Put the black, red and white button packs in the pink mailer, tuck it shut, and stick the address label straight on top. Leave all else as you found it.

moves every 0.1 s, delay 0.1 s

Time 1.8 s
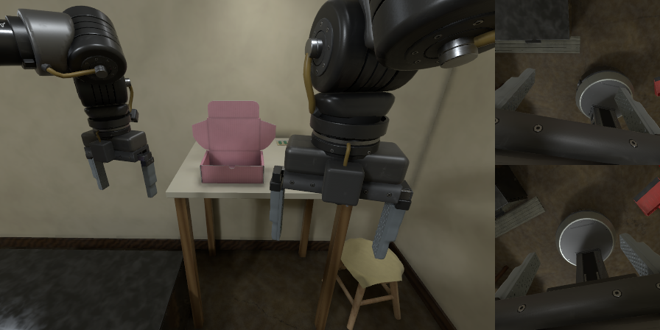C525 R524556309500600500597500474110e568475255 L436570363500600500597500474110e401499311 E515526

hold
R500499500 L500499500
R500497500e500497500 L500497500e500497500
R500493500e500493500 L500493500e500493500
R500490500e500489500 L500489500e500489500
R500487499e500486500 L500486499e500486500
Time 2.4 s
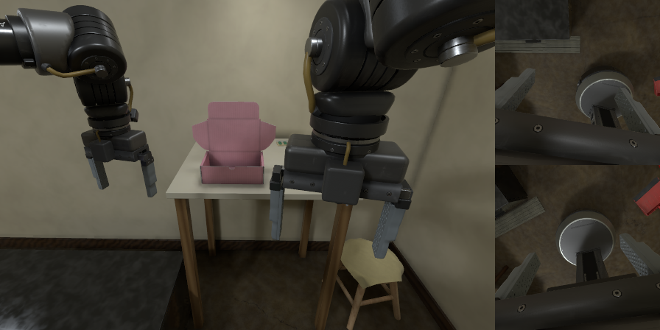C526 R524556309500600500597500474110e568475255 L436570363500600500597500474110e401499311 E515526

R500484499e501483500 L501484499e500484500
R500480500e501481500 L500481500e500481500
R500477500e500479499 L500478500e501479500
R500475500e499478498 L500475500e502477499
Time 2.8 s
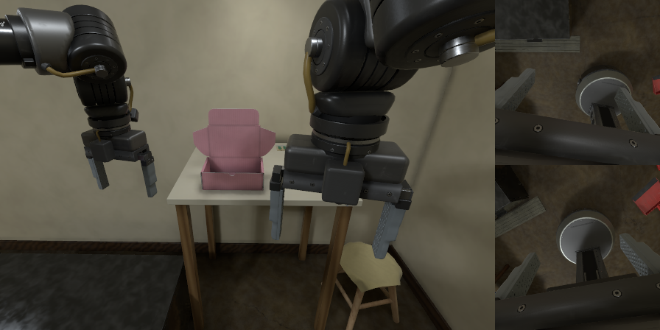C525 R524556309500600500597500474110e568475255 L436570363500600500597500474110e401499311 E515526

R500475500e499478498 L500474500e502477499
R501477500e500479499 L500476500e501478500
R501479500e500479500 L500479500e500480500
R500480500e500479500 L500481500e499480500
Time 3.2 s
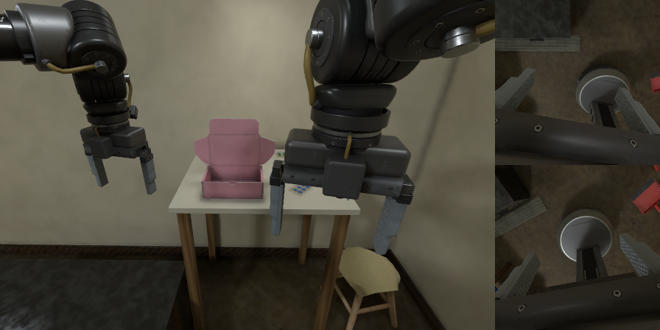C525 R524554309500600500597500474110e567474254 L436568363500600500597500474110e402498311 E515526

R500480500e500479500 L500480500e499480500
R500479499e500479500 L500479499e500479500
R500478499e500479500 L500478500e500479500
R500479500e500479501 L500479500e500479500
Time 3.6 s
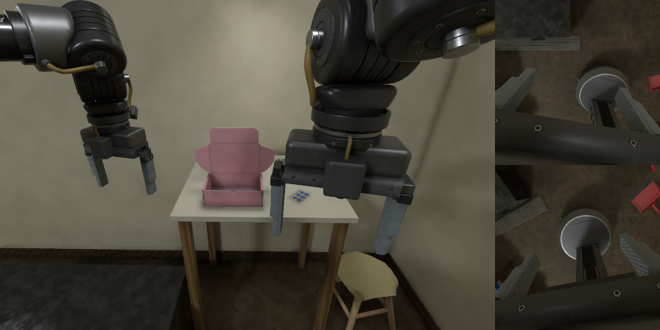C526 R524554309500600500597500474110e567474254 L436569363500600500597500474110e401498311 E515526

R500479500e500479500 L500479500e500479500
R500480500e500479500 L500480500e500479500
R500478500e500479500 L500478500e500479500
R500479500e500479500 L501479499e500479500
